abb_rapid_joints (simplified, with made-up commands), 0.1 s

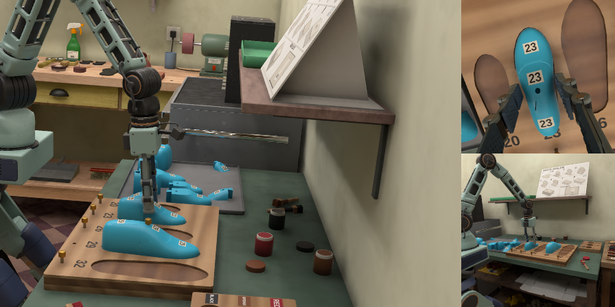R joints 32 22 5 118 2 35 -29, 433 -192 82, 11 0 -99, 1 -100 0, 51. Torso joints 291. Base. Camera 593 -1533 573, 2 97 -26, 100 0 8
MoveAbsJ [31.5,22.4,4.8,117.5,2.2,34.7,-29.2], v10, fine, tool0;
g_MoveTo 51.3;
Set_torso [291.0];
Set_base [0.0,0.0,0.0];

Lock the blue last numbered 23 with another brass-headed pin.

MoveAbsJ [31.3,21.4,4.7,117.3,2.0,36.1,-29.0], v40, fine, tool0;
Set_base [-0.2,0.0,0.0];
